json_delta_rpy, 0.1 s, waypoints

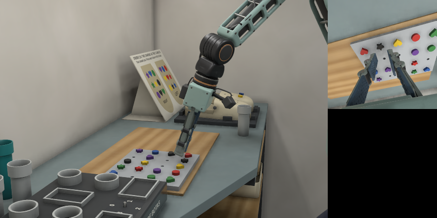R 502 217 67, 32 -1 -95, 1 100 -1, 29. Base. Camera 258 1241 401, 27 -94 -21, -96 -28 0

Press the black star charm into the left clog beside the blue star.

{"arm": {"position": {"x": -0.6, "y": 0.2, "z": -5.5}, "rotation": {"roll": 0.3, "pitch": -0.2, "yaw": 0.1}}, "base": {"forward": -0.6, "left": -0.2, "turn_left": 0.0}}
